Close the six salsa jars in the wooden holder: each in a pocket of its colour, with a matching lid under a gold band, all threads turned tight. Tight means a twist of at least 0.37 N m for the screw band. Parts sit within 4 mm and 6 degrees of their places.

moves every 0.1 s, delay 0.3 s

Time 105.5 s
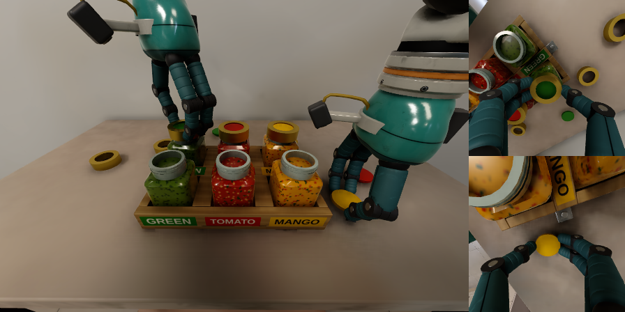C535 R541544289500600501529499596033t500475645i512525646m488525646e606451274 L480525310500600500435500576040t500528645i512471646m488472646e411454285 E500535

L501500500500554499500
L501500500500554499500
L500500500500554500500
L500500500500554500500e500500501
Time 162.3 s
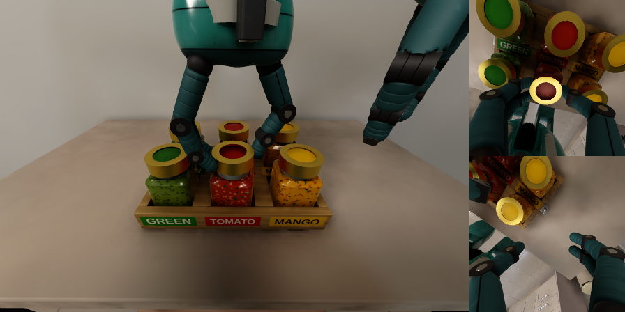C535 R540514291500600499572500569071t500455645i512543647m488543647e611446269 L500524290499600499599501512039t500528645i512472646m488472646e428451289 E500535

L499503500500558500500
L499503500500557500500
L499503500500557500500e499501500
L499503500500557500500
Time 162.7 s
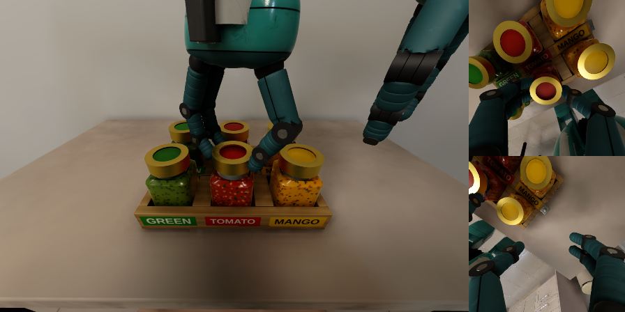C535 R540514291500600500572500569071t500455645i512543647m488543647e611446269 L500524290499600501575501434039t500528645i512472646m488472646e428453290 E500535

L499503500500557500500
L499503500500558500500
L499503500500557500500
L499503500500557501500
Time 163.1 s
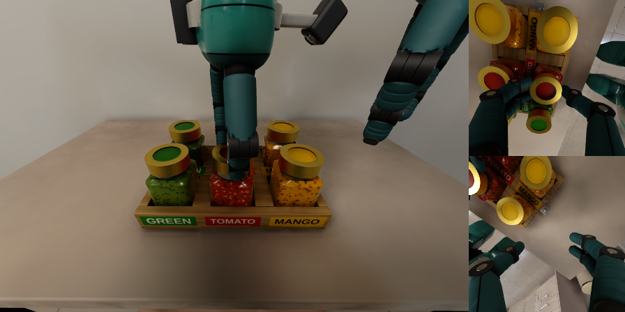C535 R540514291500600500572500569071t500455645i512543647m488543647e611446269 L500524290500600502500502400039t500528645i512472646m488472646e427454290 E500535

L499503500500557501500
L499503501499558500500e498502500
L499503501499554500500
L499503500500534500500
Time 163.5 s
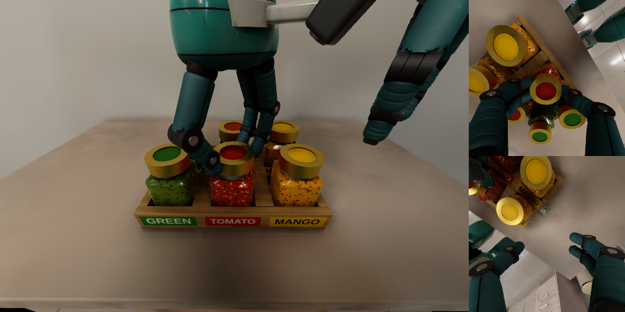C535 R540514291500600500572500569071t500455645i512543647m488543647e611446269 L499525290501600502425502434039t500528645i512472646m488472646e426456290 E500535

hold
hold
L500502500500501500500
hold
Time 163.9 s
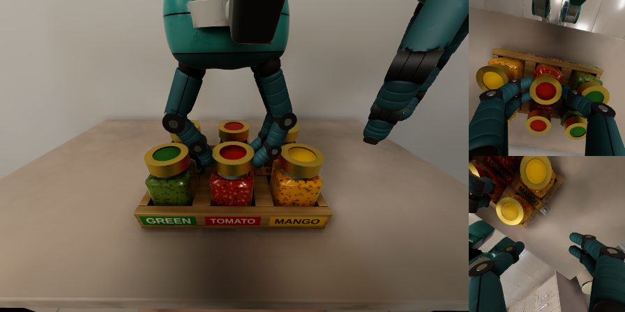C535 R540514291500600500572500569071t500455645i512543647m488543647e611446269 L499525290502600501401502489039t500528645i512472646m488472646e425456290 E500535

hold
L500500500
hold
hold
hold
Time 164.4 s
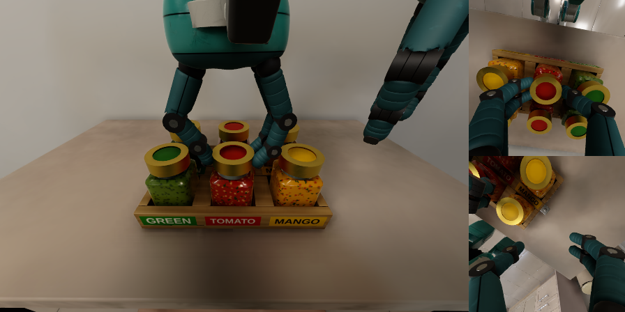C535 R540514291500600500572500569071t500455645i512543647m488543647e611446269 L499524290502600501401502490039t500528645i512472646m488472646e425456290 E500535

L500502500t500472490i500524492m500523493
L500503500t500488497i500510498m500510498
Lt500501500i500499500m500499500
L500503500500499500500t500502500i500498500m500498500
L500502500500498500500t500502500i500497500m500497500
L500501500499494501500t500503500i500496500m500497500
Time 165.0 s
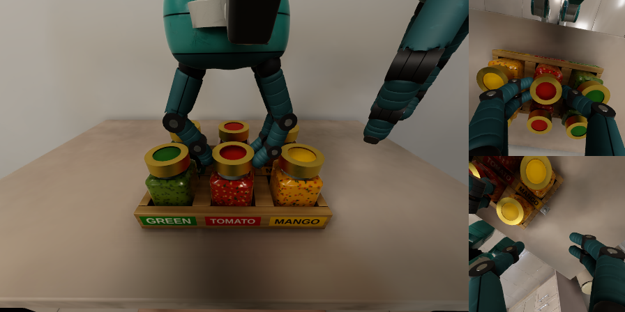C535 R540514292500600500572500569071t500455645i512543647m488543647e611446269 L499525290502600501401502490041t500529645i512472646m488471646e425456290 E500535

L500499500499475501500t500505500i500495500m500496500
L500498500500455500500
L500498500501446500500i500498500
L501499500500443500500
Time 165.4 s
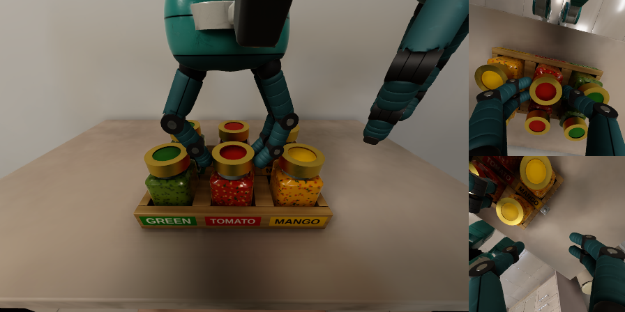C535 R540514291500600499572500569071t500455645i512543647m488543647e611446269 L499525290501600501402501480047t500532645i512468646m488468646e425456290 E500535

L501499500500443500500e503495500
L501500500500444500500
L500500500500443500500
L500500500500444500500
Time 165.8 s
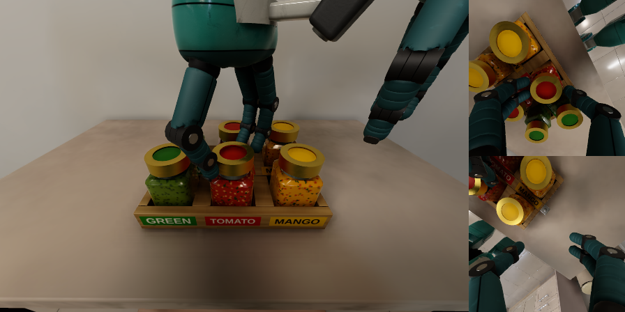C535 R540514291500600500572500569071t500455645i512543647m488543647e611446269 L499524290500600501446501416053t500536645i512465646m488466646e426455290 E500535

L500500501500443500500e502495500
L501500500500444500500
L500500500500444500500
L500500500500444500500
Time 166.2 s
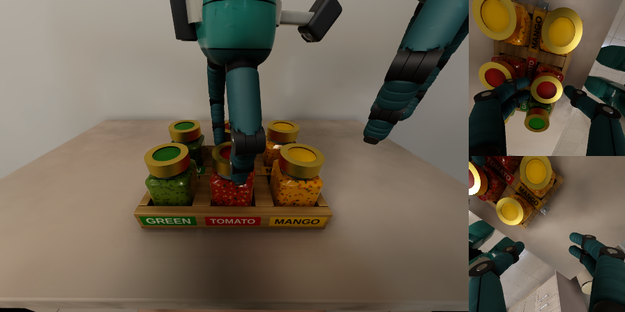C535 R540514291500600500572500569071t500455645i512543647m488543647e611446269 L499524290499600501528501404053t500536645i512465646m488466646e427454290 E500535

L500500501500444500500
L500500501500444500500e500495499
L500501500500443500500
L500500500501443500500
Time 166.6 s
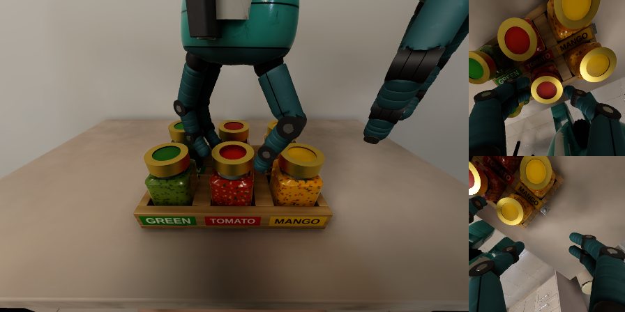C535 R540514291500600500572500569071t500455645i512543647m488543647e611446269 L500524290499600500590501457053t500536645i512465646m488466646e427452290 E500535

L500500501501444500500
L500500501500444500500
L500500500500444500500e500493499
L499500500500444500500
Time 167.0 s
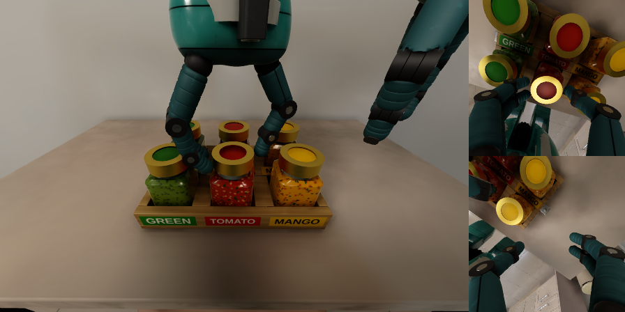C535 R540514291500600500572500569071t500455645i512543647m488543647e611446269 L500524290500600500592501539053t500536645i512465646m488466646e427451289 E500535

L499500500500443500500
L500500500500444500500
L500500500501444501500
L500500500500444501500e503491498
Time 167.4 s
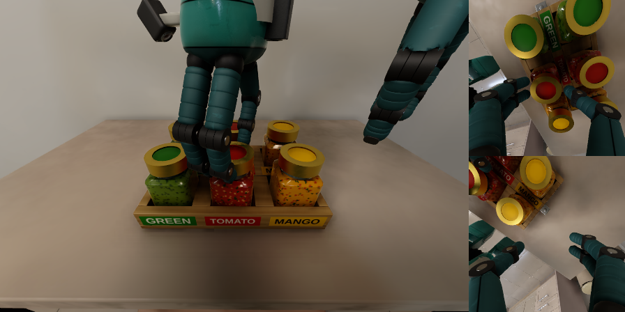C535 R540514291500600499572500569071t500455645i512543647m488543647e611446269 L499524290500600499531500595053t500536645i512465646m488466646e427448289 E500535

L500500500500444500500
L499500500500448500500
L499501499500467500500
L500500500500488500500
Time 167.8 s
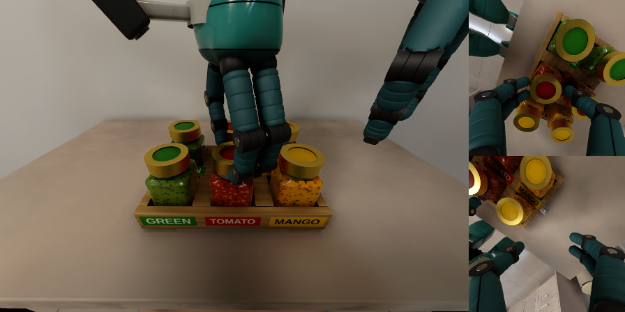C535 R540514291500600500572500569071t500455645i512543647m488543647e611446269 L499524290500600500450500586053t500536645i512465646m488466646e428446288 E500535

hold
hold
hold
Lt500496500i500505500m500505500
